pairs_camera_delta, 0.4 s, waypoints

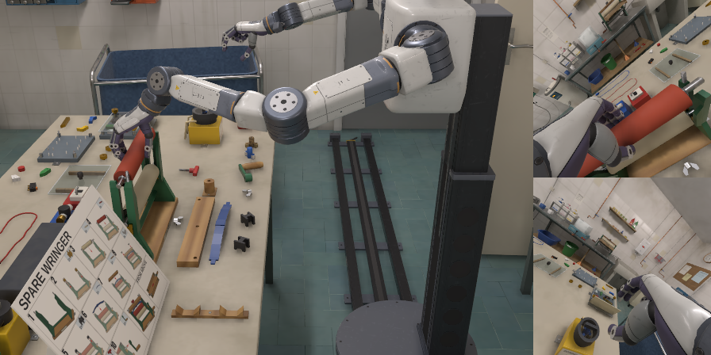R -108 -421 2055, -48 75 46, -87 -48 -11, 52, tips 15 13 124, 24 80 125, 7 80 125, -10 40 66, -22 39 59. L -335 -63 1562, 3 89 46, 100 1 -8, 40, tips 15 -17 124, 21 -72 125, 4 -72 126, -13 -72 122, -27 -68 109. Base. Camera 882, -2 -89 -45

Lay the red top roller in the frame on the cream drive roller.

R: position x=+1 y=-1 z=+0 thumb thumb_x=+0 thumb_y=+0 thumb_z=+0 index index_x=+0 index_y=+1 index_z=+0 middle middle_x=+0 middle_y=+0 middle_z=+0 ring ring_x=+0 ring_y=+0 ring_z=+0 little little_x=+0 little_y=+0 little_z=+0 | L: position x=+3 y=+42 z=+22 rotation rx=-0.1 ry=+0.0 rz=+0.1 grip=-15 thumb thumb_x=+0 thumb_y=-26 thumb_z=-6 index index_x=+0 index_y=+13 index_z=-3 middle middle_x=+0 middle_y=+8 middle_z=-3 ring ring_x=+0 ring_y=+3 ring_z=-1 little little_x=+0 little_y=+2 little_z=+0 | base forward=+0 left=+0 turn_left=+0.0
